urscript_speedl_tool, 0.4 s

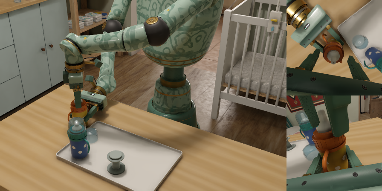R -241 719 1079, -41 20 -89, -91 0 42, 53. L -238 643 1079, -1 100 -1, 17 -1 -99, 75. Base. Camera 763, 0 50 87, 100 -1 0

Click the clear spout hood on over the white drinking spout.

speedl(in_tool([0.000, 0.000, 0.000, 0.00, 0.00, 0.00]), a=5) # right
rq_move(155) # right
speedl(in_tool([0.031, 0.098, -0.109, -0.01, 0.02, -1.19]), a=5) # left
rq_move(82) # left
set_base([0.000, 0.000, 0.000])
